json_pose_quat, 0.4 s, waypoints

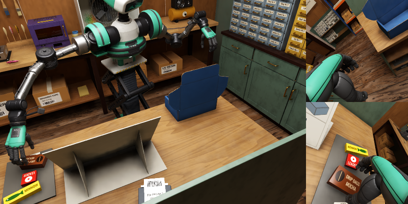R 408 -780 873, -2 -1 -100, 84 -55 -1, 74, tips 15 2 125, 21 91 125, 4 92 125, -12 92 122, -27 91 109. L 383 423 1001, 0 0 -100, -99 14 0, 68, tips 15 -5 124, 21 -88 126, 4 -88 125, -13 -89 122, -26 -87 110. Base. Camera 1284 -713 1584, -66 48 -58, 62 78 -6
{"right": {"position": [0.408, -0.780, 0.873], "rotation": [0.001, 0.879, 0.476, -0.010], "gripper": 0.074, "thumb": [0.015, 0.002, 0.125], "index": [0.021, 0.091, 0.125], "middle": [0.004, 0.092, 0.125], "ring": [-0.012, 0.092, 0.122], "little": [-0.027, 0.091, 0.109]}, "left": {"position": [0.383, 0.423, 1.001], "rotation": [0.002, -0.655, 0.756, 0.001], "gripper": 0.068, "thumb": [0.015, -0.005, 0.124], "index": [0.021, -0.088, 0.126], "middle": [0.004, -0.088, 0.125], "ring": [-0.013, -0.089, 0.122], "little": [-0.026, -0.087, 0.110]}, "base": [0.000, 0.000, 0.000]}

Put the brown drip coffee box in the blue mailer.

{"right": {"position": [0.408, -0.780, 0.824], "little": [-0.028, 0.094, 0.107]}, "left": {"position": [0.382, 0.423, 1.001], "little": [-0.027, -0.091, 0.108]}}
